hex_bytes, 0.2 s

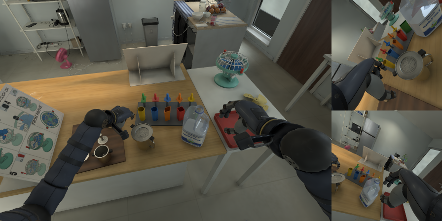R 183 389 302, -21 91 36, -3 -37 93, 30, tips 15 25 124, 24 69 125, 6 70 126, -10 40 66, -21 39 59. L -185 603 457, -12 97 20, -54 11 -83, 47, tips 15 -5 125, 15 -90 126, 6 -44 74, -10 -40 66, -21 -39 59. Base. Head 10 48. Camera 1621, 0 74 67, 100 0 0

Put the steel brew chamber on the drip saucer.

8B17C88F87CC94994EAF58008008008008008008008008008008008008008008007B79118567EE7877496557FC8138018007F2801800800800800800800800800800800800800800800
